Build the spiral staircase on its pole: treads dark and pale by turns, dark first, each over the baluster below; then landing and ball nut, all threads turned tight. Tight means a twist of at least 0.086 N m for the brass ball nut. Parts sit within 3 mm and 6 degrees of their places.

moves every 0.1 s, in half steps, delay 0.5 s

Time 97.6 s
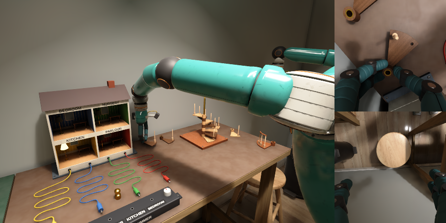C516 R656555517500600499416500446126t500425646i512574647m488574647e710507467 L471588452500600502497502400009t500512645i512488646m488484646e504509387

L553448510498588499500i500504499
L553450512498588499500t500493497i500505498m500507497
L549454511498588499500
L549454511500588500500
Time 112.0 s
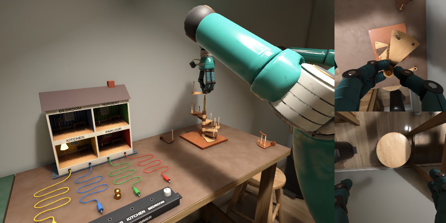C516 R656555517500600499416500446126t500425646i512574647m488574647e710507467 L545535465501600501465499594007t500513645i512491646m488486646e526477392

L500508506t500487494i500510496m500511496
L501512502496498501500t500486494i500510496m500512496
L501514498m500513495
L500516500500500500500
L500518500
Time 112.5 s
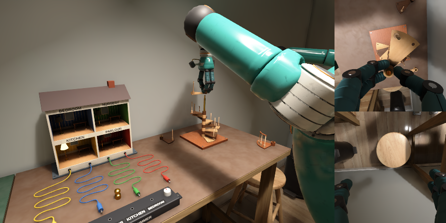C516 R656555517500600499416500446126t500425646i512574647m488574647e710507467 L545535465500600498465502594007t500513645i512491646m488486646e526477394

L500522500
L500524500
L500524500
L501520498
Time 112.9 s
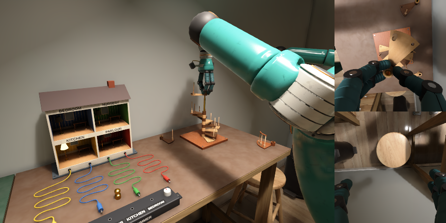C516 R656555517500600499416500446126t500425646i512574647m488574647e710507467 L545537465499600492464507593005t500511644i512493646m488486646e529480397

L502514499
hold
hold
hold
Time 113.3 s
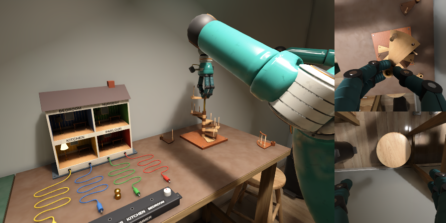C516 R656555517500600499416500446126t500425646i512574647m488574647e710507467 L545542465499600492464507593005t500512644i512493645m488486646e528481397

L500506500500502500500
L500510500500504500500
L500510500500504500500
L500508500500504500500
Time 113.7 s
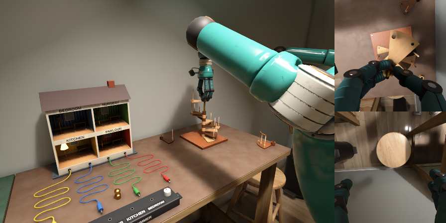C516 R656555517500600499416500446126t500425646i512574647m488574647e710507467 L545545465499600492464507593005t500512644i512493646m488486646e527483398

L500508500500506500500m500514494
L500506500500510500500
L500506500500514500500
L500508500500514500500
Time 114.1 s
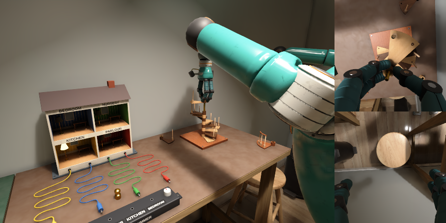C516 R656555517500600499416500446126t500425646i512574647m488574647e710507467 L545546466498600492466507594005t500512644i512493646m488486646e527483398

L500502500500512500500
L500500500500510500500
L500504500
L500508500
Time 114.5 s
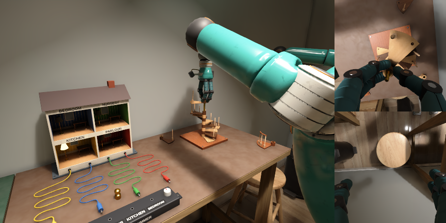C516 R656555517500600499416500446126t500425646i512574647m488574647e710507467 L545546466498600492471507596005t500512644i512493646m488486646e527483398

hold
hold
hold
L500508500500496500500
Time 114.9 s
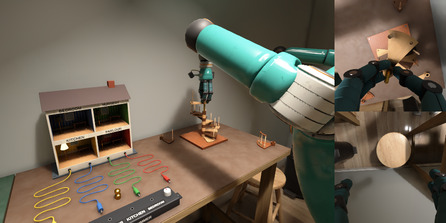C516 R656555517500600499416500446126t500425646i512574647m488574647e710507467 L545547466497600492479507598005t500512644i512493646m488487646e527484398

L500516500500492500500
L500524500500490500500
L500528500500492500500
L500530500500492500500
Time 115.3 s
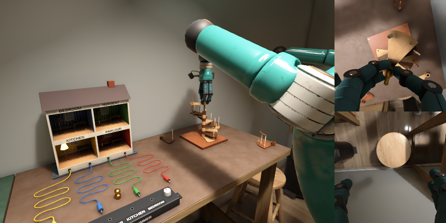C516 R656555517500600499416500446126t500425646i512574647m488574647e710507467 L545548466497600492479507598005t500512644i512493646m488487646e527484398

L501528498500492500500
L501522498
L500512500i500507497m500514494
L500508500
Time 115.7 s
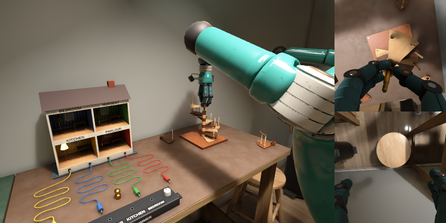C516 R656555517500600499416500446126t500425646i512574647m488574647e710507467 L545552466498600492474507596005t500512644i512493646m488486646e526486398

hold
hold
L500504500t500494498i500503499m500507498
L500500500t500501500i500501500m500501500e506494502
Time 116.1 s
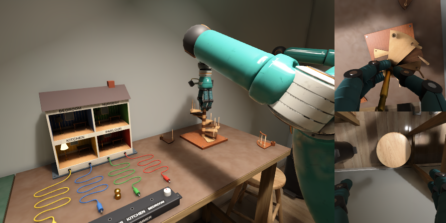C516 R656555517500600499416500446126t500425646i512574647m488574647e710507467 L545557466498600492470507595005t500512644i512493646m488487646e525488399

Lt500502500i500498500m500499500
Lt500503500i500497500m500498500
Lt500503500i500496500m500496500
Lt500508500i500487500m500492500
Lt500508500i500484500m500489500
Li500486500m500494500
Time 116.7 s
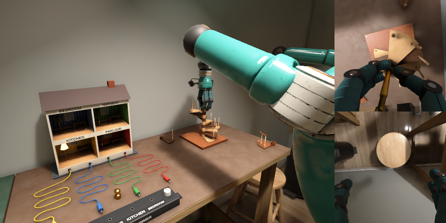C516 R656556517500600499416500446126t500425646i512574647m488574647e710507467 L545557466498600492470507595006t500512645i512493646m488486646e526487399

Lt500504501i500494501m500499501
L500488500t500508501i500493501m500496500
L500464500
L494434498500498500500
